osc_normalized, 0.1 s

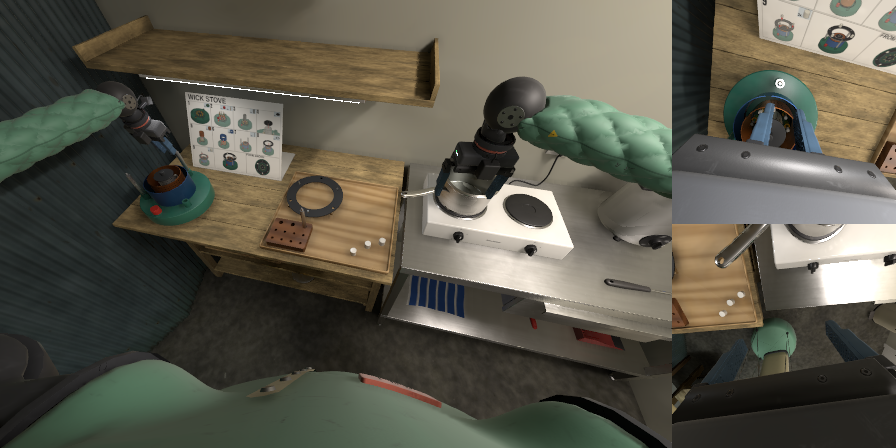R 585 -258 1125, 0 0 -100, 0 -100 0, 110. L 821 665 1008, 24 -3 -97, -14 -99 -1, 28. Base. Camera 137 9 1556, 60 5 -80, 9 -100 0

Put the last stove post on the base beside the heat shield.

[0.000, 0.000, 0.000, 0.000, 0.000, 0.000, -1.00, -0.068, -0.139, -0.019, 0.001, 0.032, 0.001, 0.49, 0.000, 0.000, 0.000]
